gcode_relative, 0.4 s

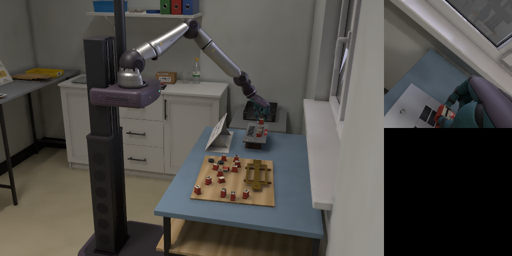R 638 293 110, 0 0 -100, 100 1 0, 6, tips 15 33 124, 16 63 125, 7 45 63, -10 43 56, -22 42 51. Base. Camera 750 -1660 750, -22 91 -34, 97 24 1

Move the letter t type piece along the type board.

G91 G1 X-0.6 Y-1.4 Z-21.6 A0.3 B0.6 C0.0 S0.0
